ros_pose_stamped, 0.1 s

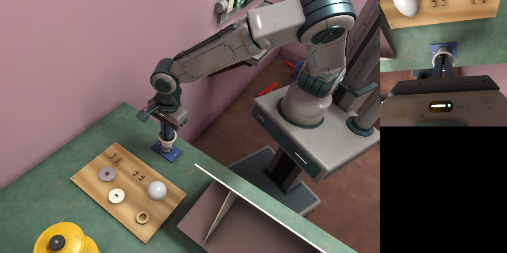R 530 -120 89, -2 1 -100, 37 -93 -1, 7. Camera 791 342 738, -39 -53 -75, -85 52 9
pose: {position: {x: 0.5296, y: -0.1198, z: 0.0891}, orientation: {x: -0.982, y: -0.188, z: 0.008, w: 0.006}}
gripper: {position: 0.0068}

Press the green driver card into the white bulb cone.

pose: {position: {x: 0.5296, y: -0.1198, z: 0.0830}, orientation: {x: -0.982, y: -0.188, z: 0.008, w: 0.007}}
gripper: {position: 0.0000}
